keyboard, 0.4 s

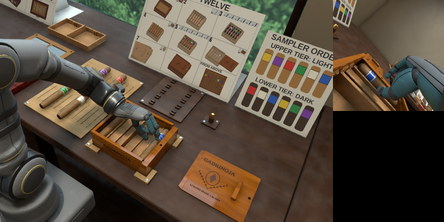R 6 597 497, 45 84 -31, 74 -54 -40, 15, tips 13 20 104, 13 59 105, 6 36 60. Base. Camera 656, 6 71 71, 100 -8 0

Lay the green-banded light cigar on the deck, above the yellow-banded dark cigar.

> a5 r5 w2 j1 middle 0 0 1
